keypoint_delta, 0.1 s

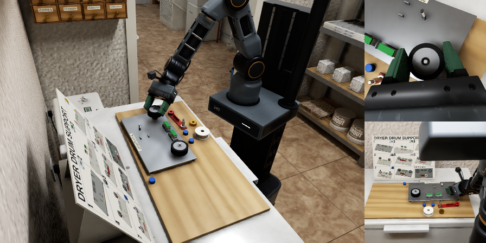R -73 587 899, -38 64 -67, -87 0 50, 56. Camera 657, 3 58 81, 100 -6 0

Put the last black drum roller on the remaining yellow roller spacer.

R500510500511500494489500506
